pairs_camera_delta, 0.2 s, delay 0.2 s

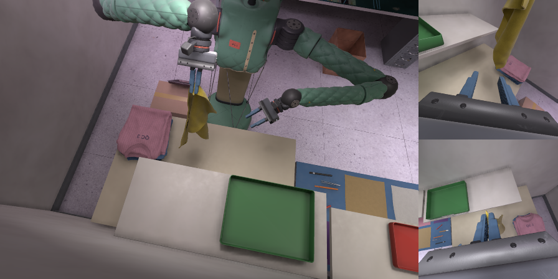R -49 -163 727, -14 85 50, -98 -19 4, 4. L 198 -89 1072, -84 47 27, -38 -86 33, 44. Camera 1434, 4 -38 -93

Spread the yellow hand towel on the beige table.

R: position x=-3 y=+0 z=+1 rotation rx=+0.0 ry=-0.1 rz=+0.0 grip=-4 | L: position x=-3 y=-1 z=+0
